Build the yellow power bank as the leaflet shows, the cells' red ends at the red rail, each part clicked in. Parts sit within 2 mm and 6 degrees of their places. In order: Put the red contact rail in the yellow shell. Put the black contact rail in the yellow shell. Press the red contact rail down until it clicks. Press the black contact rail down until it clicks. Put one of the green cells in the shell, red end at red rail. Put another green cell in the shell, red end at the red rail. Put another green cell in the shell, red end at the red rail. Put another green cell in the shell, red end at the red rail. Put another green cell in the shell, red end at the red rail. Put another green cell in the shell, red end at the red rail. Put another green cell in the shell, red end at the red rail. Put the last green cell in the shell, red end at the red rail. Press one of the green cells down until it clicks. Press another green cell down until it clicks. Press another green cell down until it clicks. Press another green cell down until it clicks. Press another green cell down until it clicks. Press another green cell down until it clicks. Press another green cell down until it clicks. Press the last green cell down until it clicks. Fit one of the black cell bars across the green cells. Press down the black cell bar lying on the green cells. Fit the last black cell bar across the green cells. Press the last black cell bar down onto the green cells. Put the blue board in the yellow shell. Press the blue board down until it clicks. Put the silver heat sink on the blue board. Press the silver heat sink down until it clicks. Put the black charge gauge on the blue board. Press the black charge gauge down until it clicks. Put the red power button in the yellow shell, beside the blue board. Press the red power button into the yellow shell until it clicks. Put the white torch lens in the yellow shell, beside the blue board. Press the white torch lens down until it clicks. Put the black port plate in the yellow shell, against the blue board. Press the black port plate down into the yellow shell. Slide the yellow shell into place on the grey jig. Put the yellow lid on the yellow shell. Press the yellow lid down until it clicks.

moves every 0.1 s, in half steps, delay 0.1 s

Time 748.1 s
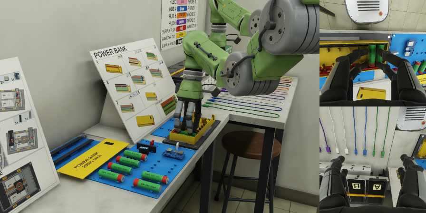C518 R551563586500600500470500405126t518426647i518574647m482574647r482425646e578513515 L518590491492598480462478410018t519517647i518482647m482482646r482517646e547532430

L486476480502500499500t500501500
L471470464504500499500t500502500i500499500m500498500r500502500
L446474440508500497500
L425482416511500495500i500499500
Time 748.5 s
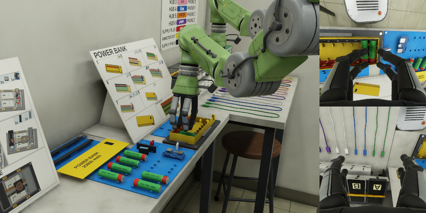C518 R551563587500600500470500405126t518426647i518574647m482574647r482425646e578512515 L513585486493598482461481410021t519519647i518481647m482481646r482518646e547532427

L411492403511500495500
L406500399512500496500
L406504399512500496500
L411506403511500498500
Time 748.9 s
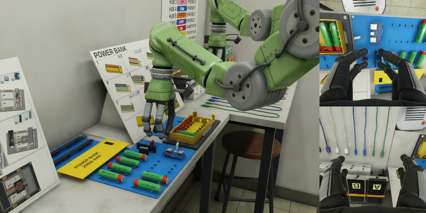C518 R551563586500600500470500405126t518426647i518574647m482574647r482425646e578512515 L494584466497600492461492408022t519519647i518481647m482480646r482519646e545534414

L421508414509500499500
L433508424508500497500
L455506449
L475502471503500501500
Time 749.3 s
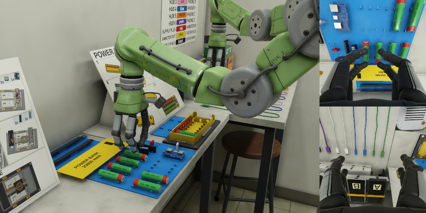C518 R551563586500600500470500405126t518426647i518574647m482574647r482425646e578513515 L479586449500600499461499408022t519519647i518481647m482480646r482519646e543535408

L491500487
hold
hold
hold
